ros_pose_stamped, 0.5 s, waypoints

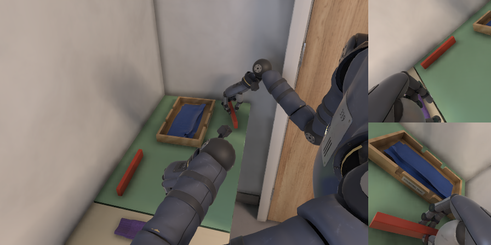R 446 -459 804, 0 0 -100, 99 16 0, 6, tips 11 36 124, 29 54 124, 8 60 126, -10 41 58, -21 40 52. L 424 67 882, 0 -9 -100, -100 1 0, 13, tips 15 -27 125, 15 -67 125, 6 -43 74, -10 -40 66, -22 -39 59. Base. Camera 196 466 1444, 38 -71 -59, -90 -43 -6
right_pose: {position: {x: 0.4460, y: -0.4591, z: 0.8039}, orientation: {x: -0.647, y: -0.762, z: 0.002, w: 0.000}}
right_gripper: {position: 0.0061}
right_thumb: {thumb_x: 0.0112, thumb_y: 0.0361, thumb_z: 0.1236}
right_index: {index_x: 0.0294, index_y: 0.0542, index_z: 0.1239}
right_middle: {middle_x: 0.0079, middle_y: 0.0603, middle_z: 0.1257}
right_ring: {ring_x: -0.0097, ring_y: 0.0405, ring_z: 0.0577}
right_little: {little_x: -0.0214, little_y: 0.0404, little_z: 0.0523}
left_pose: {position: {x: 0.4240, y: 0.0668, z: 0.8821}, orientation: {x: 0.701, y: -0.712, z: 0.031, w: 0.032}}
left_gripper: {position: 0.0131}
left_thumb: {thumb_x: 0.0150, thumb_y: -0.0270, thumb_z: 0.1246}
left_index: {index_x: 0.0151, index_y: -0.0670, index_z: 0.1253}
left_middle: {middle_x: 0.0058, middle_y: -0.0431, middle_z: 0.0744}
left_ring: {ring_x: -0.0101, ring_y: -0.0398, ring_z: 0.0658}
left_little: {little_x: -0.0217, little_y: -0.0390, little_z: 0.0592}
base: {forward: 0.0000, left: 0.0000, turn_left: 0.000}

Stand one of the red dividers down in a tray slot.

right_pose: {position: {x: 0.4825, y: -0.4490, z: 0.8524}, orientation: {x: -0.763, y: -0.646, z: 0.002, w: 0.000}}
right_gripper: {position: 0.0000}
right_thumb: {thumb_x: 0.0231, thumb_y: 0.0774, thumb_z: 0.0995}
right_index: {index_x: 0.0194, index_y: 0.0382, index_z: 0.1151}
right_middle: {middle_x: 0.0049, middle_y: 0.0358, middle_z: 0.1126}
right_ring: {ring_x: -0.0098, ring_y: 0.0429, ring_z: 0.0558}
right_little: {little_x: -0.0215, little_y: 0.0416, little_z: 0.0508}
left_pose: {position: {x: 0.4239, y: 0.0669, z: 0.8822}, orientation: {x: 0.701, y: -0.712, z: 0.032, w: 0.032}}
left_gripper: {position: 0.0130}
left_thumb: {thumb_x: 0.0152, thumb_y: -0.0271, thumb_z: 0.1246}
left_index: {index_x: 0.0148, index_y: -0.0672, index_z: 0.1256}
left_middle: {middle_x: 0.0057, middle_y: -0.0433, middle_z: 0.0747}
left_ring: {ring_x: -0.0102, ring_y: -0.0398, ring_z: 0.0655}
left_little: {little_x: -0.0212, little_y: -0.0388, little_z: 0.0585}
